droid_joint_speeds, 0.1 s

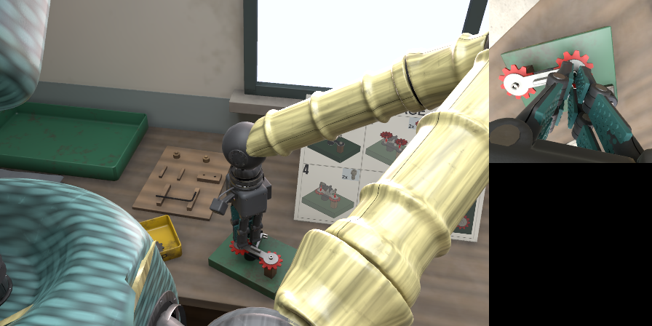R joints 116 37 45 125 -87 -56 134, 576 -134 97, -1 0 -100, 82 57 -1, 6. Torso joints 661. Camera -182 -251 897, 77 12 -62, 15 -99 -1

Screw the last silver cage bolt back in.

[0.00, 0.00, 0.00, 0.01, 0.02, 0.00, -0.07, 0.85, 0.000]
